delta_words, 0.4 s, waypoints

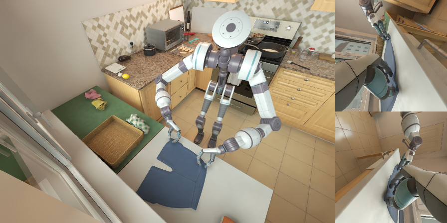R 0 1079 726, -28 70 -66, 87 -11 -48, 23, tips 20 38 153, 29 90 155, 6 73 155. L 224 1079 507, -41 70 -59, 87 10 -48, 27, tips 20 -35 153, 29 -90 155, 6 -75 154. Base. Camera 1859, -3 71 70, 100 4 0

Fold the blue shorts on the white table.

R down 4 close 12t501508500i501498500m500492500 L left 1 down 3 near 1 tipaway 0 close 9t501495500i501501500m500508500
